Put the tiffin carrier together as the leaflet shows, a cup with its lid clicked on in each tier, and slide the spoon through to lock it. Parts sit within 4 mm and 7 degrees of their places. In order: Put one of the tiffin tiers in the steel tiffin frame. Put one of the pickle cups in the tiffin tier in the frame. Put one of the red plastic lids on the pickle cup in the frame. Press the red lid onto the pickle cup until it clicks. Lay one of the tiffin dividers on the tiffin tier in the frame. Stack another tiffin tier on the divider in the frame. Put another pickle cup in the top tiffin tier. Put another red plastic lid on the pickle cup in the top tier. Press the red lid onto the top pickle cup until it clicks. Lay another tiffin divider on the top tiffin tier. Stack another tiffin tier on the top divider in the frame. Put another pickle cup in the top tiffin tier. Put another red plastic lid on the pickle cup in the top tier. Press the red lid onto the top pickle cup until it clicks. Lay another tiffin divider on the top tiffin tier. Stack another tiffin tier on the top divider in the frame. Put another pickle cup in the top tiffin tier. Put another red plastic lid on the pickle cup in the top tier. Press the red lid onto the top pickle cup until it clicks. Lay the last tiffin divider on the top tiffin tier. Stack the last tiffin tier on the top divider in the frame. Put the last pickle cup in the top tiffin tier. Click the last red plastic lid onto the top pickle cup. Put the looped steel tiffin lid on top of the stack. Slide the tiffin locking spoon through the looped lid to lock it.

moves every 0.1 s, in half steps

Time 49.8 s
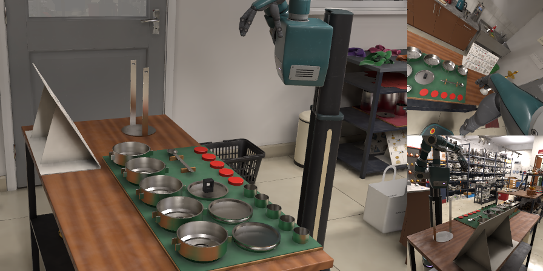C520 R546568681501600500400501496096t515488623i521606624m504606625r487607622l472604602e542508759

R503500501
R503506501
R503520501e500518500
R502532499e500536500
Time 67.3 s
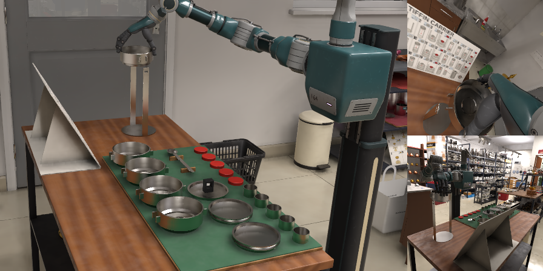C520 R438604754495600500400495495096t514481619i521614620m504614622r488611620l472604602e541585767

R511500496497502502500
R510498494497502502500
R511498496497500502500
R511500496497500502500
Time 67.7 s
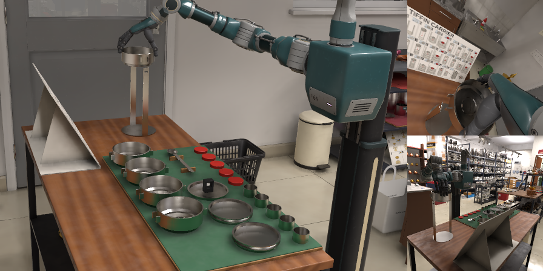C520 R440604753494600498400494496096t514481619i521614620m504614622r488611620l472604602e543586768

R511500496497500502500
R510500494497500502500
R509500495497502502500
R509504495t497517504m501489502r502491503
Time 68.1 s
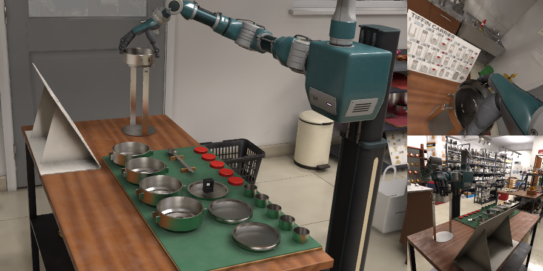C520 R441605752493600495400492497096t514481619i521614620m504614622r488611620l472604602e546586770

R506506499
R504508500
R503510498
R503510498
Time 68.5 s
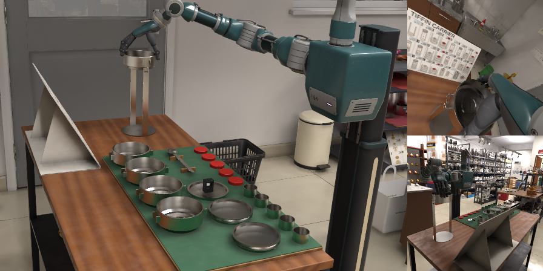C520 R442607752493600495400493497096t514481619i521614620m504614622r488611620l472604602e547586770

R503508498r501490503
R503508498
R503508498
R503508498
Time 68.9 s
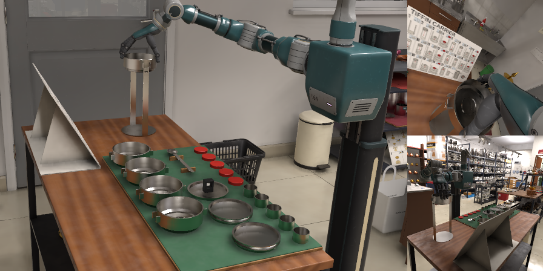C520 R441609752493600495400492497096t514481619i521614620m504614622r487611620l472604602e547587770

R503508498
R503506498
hold
hold
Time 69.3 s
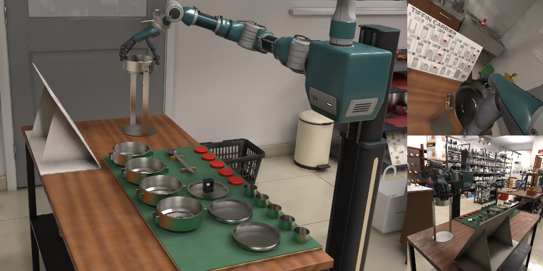C520 R441611752493600495400492497096t514481619i521614620m504614622r487611620l472604602e548587771

hold
R504516500e500512500
R502540499
R502562499t498517504i498480505r502489503
